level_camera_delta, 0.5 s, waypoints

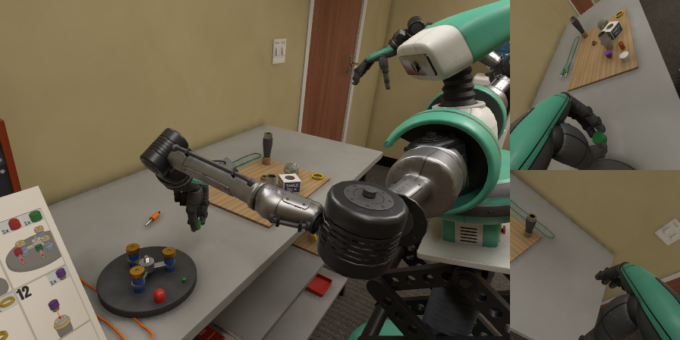R 422 195 1252, 0 100 0, -82 0 57, 96, tips 15 -12 123, 21 106 124, 4 106 125, -13 107 122, -28 104 102. L -107 403 638, 1 100 0, -16 0 -99, 12, tips 15 -30 124, 24 -56 126, 6 -57 125, -10 -42 56, -22 -42 51. Base. Camera 496, 2 40 92, 100 -4 0

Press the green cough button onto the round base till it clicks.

R500500500 L491518399500499500488t502487497i498507498m500505497r500501500l500500500 B500500500
